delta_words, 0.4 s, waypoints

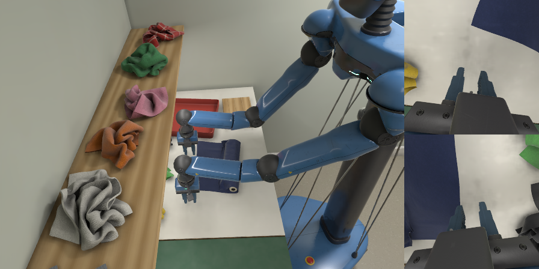R -145 1047 1011, 0 100 0, -100 0 -2, 28. L -136 1049 735, 0 100 0, 100 0 2, 28. Base. Camera 1855, -5 68 73, 100 8 0

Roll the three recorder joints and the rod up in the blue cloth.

R away 1 tipaway 0 L away 1 tipaway 0 B500500421
